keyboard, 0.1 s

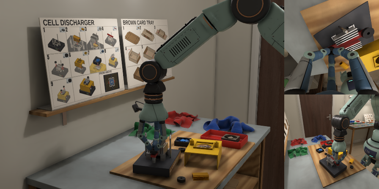R 34 393 1096, 0 100 0, 98 0 21, 10, tips 0 -13 146, 11 6 146, -12 6 146. Base. Camera 495, 0 20 98, 100 1 0

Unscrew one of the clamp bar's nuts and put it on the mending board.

> r1 q11 index 0 1 0
